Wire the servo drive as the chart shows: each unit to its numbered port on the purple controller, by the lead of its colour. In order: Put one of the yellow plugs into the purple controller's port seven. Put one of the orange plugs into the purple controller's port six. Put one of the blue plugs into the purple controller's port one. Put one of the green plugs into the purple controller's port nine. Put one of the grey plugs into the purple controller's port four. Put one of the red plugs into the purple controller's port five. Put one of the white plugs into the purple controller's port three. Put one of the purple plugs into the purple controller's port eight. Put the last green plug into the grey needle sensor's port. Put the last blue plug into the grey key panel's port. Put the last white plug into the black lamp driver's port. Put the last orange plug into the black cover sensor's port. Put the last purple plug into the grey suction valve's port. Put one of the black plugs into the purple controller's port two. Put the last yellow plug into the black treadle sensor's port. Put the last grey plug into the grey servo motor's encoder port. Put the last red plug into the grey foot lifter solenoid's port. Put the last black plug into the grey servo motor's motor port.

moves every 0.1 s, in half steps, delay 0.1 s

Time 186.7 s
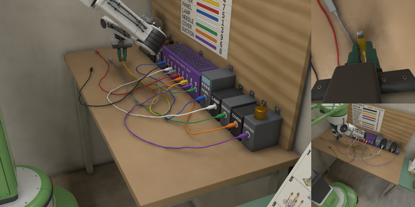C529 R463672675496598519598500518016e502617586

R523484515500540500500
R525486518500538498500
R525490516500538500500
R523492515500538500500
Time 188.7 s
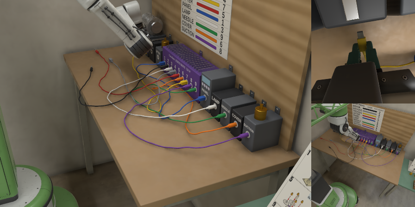C529 R489669690517598507538500408016e488626602

R505500503502502498500e502498500
hold
R500500500500500500500
hold
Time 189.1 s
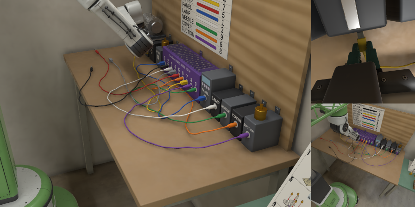C529 R490669691518598508537501407016e488625603

hold
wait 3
R504500501
R510500502
R514500503
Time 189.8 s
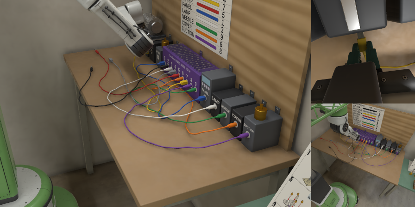C529 R491669691518598507537500407016e489625603

R511498505
R511498505
R511500505
R509500504
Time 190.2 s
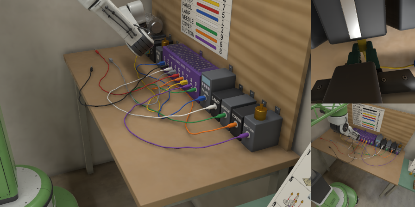C529 R493669691517598507537500407016e489624603

hold
hold
R511500505500500498500
R519500506501500496500
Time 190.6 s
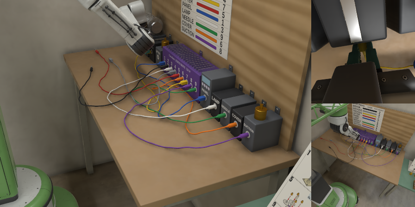C529 R494669692517598507537500407016e490624604

R525500509503500495500
R528500510
R525498509
hold
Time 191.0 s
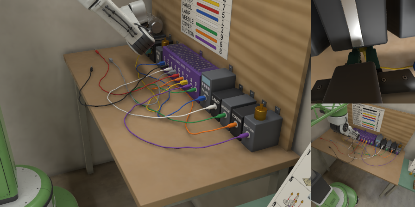C529 R495669692517598507538500407016e490623604

hold
R509500504503502495500
R498500500502502498500
R497500497
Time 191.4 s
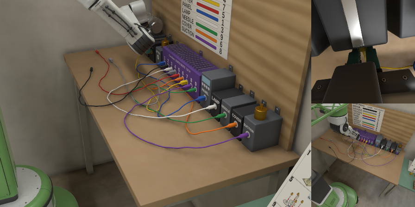C529 R495669692518598506537499407016e490623605

hold
hold
R498498498500500500511
hold
hold
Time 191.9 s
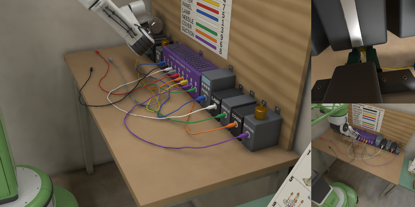C529 R495669692518598508538501407016e490624604

hold
hold
hold
hold
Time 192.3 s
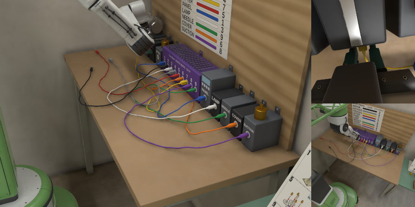C529 R495669692518598508537500407027e490624604

hold
hold
R498500500
R498500502
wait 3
